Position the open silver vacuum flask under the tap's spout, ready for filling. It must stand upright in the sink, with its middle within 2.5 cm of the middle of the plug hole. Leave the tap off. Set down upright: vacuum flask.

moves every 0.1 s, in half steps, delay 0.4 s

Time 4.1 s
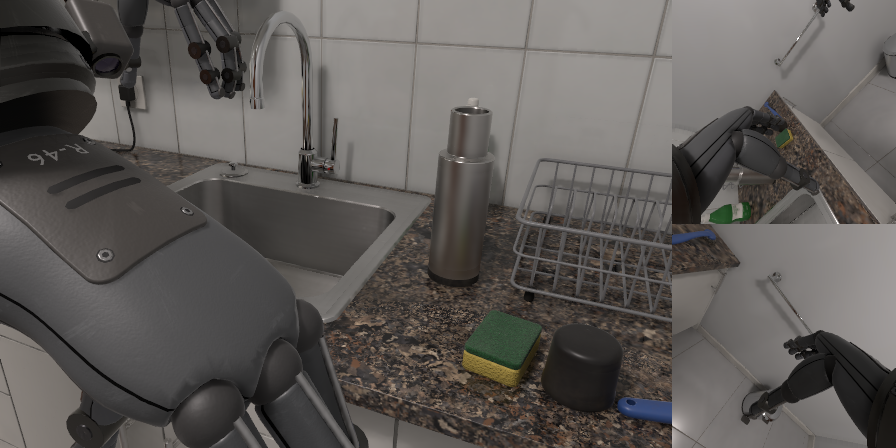C523 R490532281500600500591500459080t513490603i518589604m503590605r489590602e410438270 L464516370500600499409501541081t513510603i518411604m503411605r489410602e383422389

hold
L509500510497492499500
L527502527490482495500
L540502540487474493500
L545504544485470492500
L546504546485468492500
L545504544485468492500
L545504544485468492500
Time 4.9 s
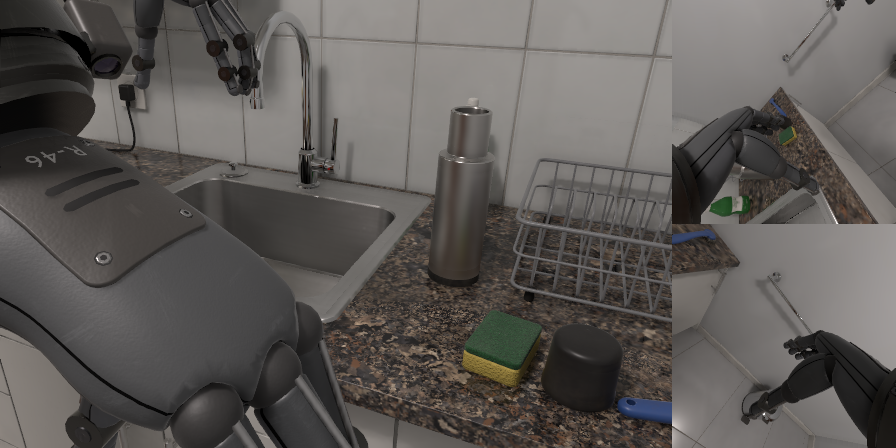C523 R490533281500600500591500459080t513490603i518589604m503590605r489590602e410438270 L468516373503600494405505532081t513510603i518411604m503411605r489410602e384422391

L545504544485468492500
L544502545485468492500
L544502545485468492500
L545504544485468492500
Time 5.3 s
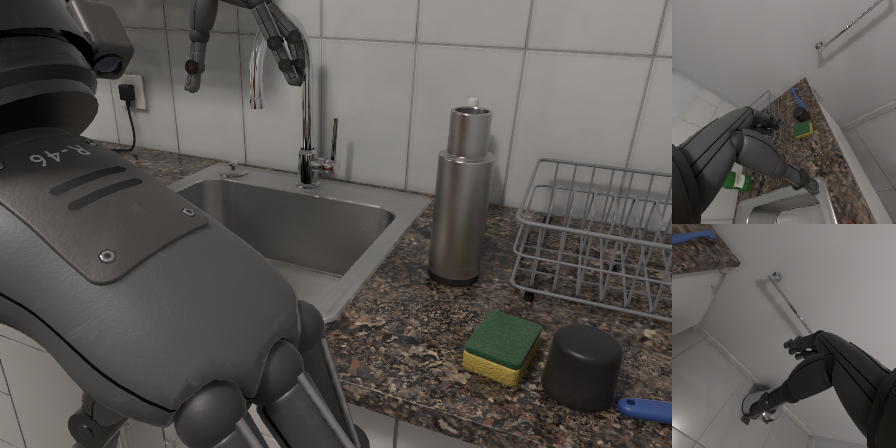C523 R490533281500600500591500459080t513490603i518589604m503590605r489590602e410438270 L478517382511598484401512508081t513510603i518411604m503411605r489410602e389427398

L545504542485468492500
L545504544484468490500
L544504545486468490500
L543504543485468492500
